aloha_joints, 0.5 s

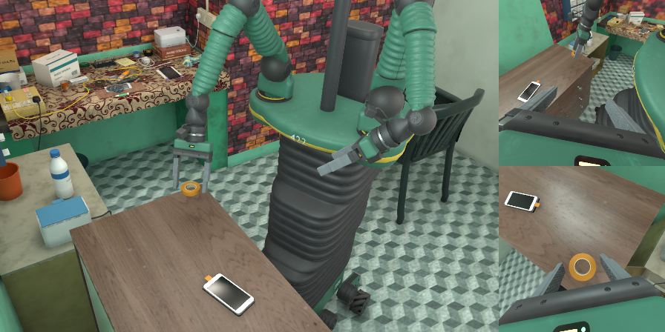R joints 0 29 -7 125 73 17 79, 507 -191 329, 37 17 -91, 43 -90 0, 80. L joints 33 2 -5 138 50 69 24, 341 181 493, 24 -71 -67, -97 -14 -20, 110. Torso joints 796. Base. Camera 1305 604 1212, -66 -47 -58, -60 80 3
[0.567, 0.037, -0.088, 2.415, 0.865, 1.199, 0.425, 1.00, 0.004, 0.511, -0.130, 2.176, 1.276, 0.291, 1.382, 0.73, 0.796, 0.000, 0.000, 0.000]

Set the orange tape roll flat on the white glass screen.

[0.564, 0.032, -0.085, 2.419, 0.868, 1.195, 0.428, 1.00, 0.009, 0.513, -0.130, 2.175, 1.277, 0.295, 1.377, 0.64, 0.796, 0.026, 0.115, -0.040]
